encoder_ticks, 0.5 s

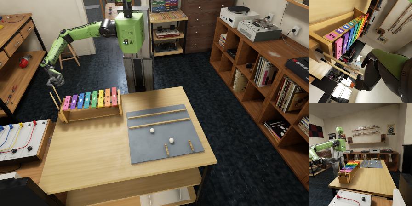R joints -21 80 84 52 -18, 509 -433 247, 98 14 -14, -14 99 -3, 14, tips 17 26 106, 17 68 108, 7 43 74, -10 40 66. Torso joints 724. Base. Camera 1390 386 981, -73 -12 -68, -14 99 -3
1814,2958,3004,2635,1839,14,17,26,106,17,68,108,7,43,74,-10,40,66,724,0,0,2048

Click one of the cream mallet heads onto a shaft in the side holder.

1806,3004,2945,2803,1846,14,18,26,107,17,68,108,7,44,73,-10,40,66,724,0,0,2048
